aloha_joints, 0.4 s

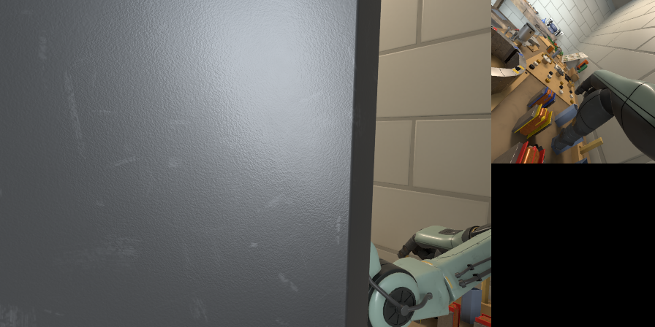R joints 73 37 69 63 -94 -87, 464 -526 91, 46 -3 -89, 82 39 42, 77, tips 20 -9 149, 19 121 150, 8 52 90, -13 49 80. Torso joints 644. Base. Camera -324 -31 431, 99 -6 -9, -6 -100 1
[1.267, 0.642, 1.211, 1.096, -1.640, -1.527, 0.67, 0.020, -0.009, 0.149, 0.019, 0.121, 0.150, 0.008, 0.052, 0.090, -0.013, 0.049, 0.080, 0.644, 0.000, 0.000, 0.000]

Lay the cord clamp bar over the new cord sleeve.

[1.265, 0.632, 1.110, 1.093, -1.594, -1.628, 0.67, 0.020, -0.009, 0.149, 0.019, 0.122, 0.150, 0.008, 0.052, 0.090, -0.013, 0.049, 0.080, 0.644, 0.000, 0.000, -0.001]
